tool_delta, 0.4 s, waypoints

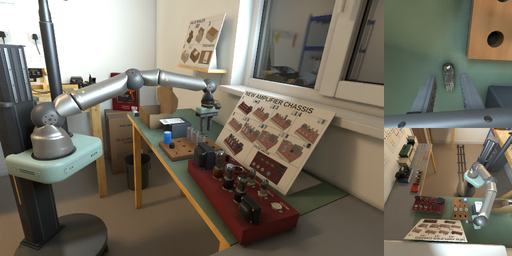R 92 368 1055, 0 100 0, -82 0 -57, 33. Base. Camera 411, 2 33 94, 100 -6 0

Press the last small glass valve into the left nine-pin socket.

R500501529500499500500 B500500500
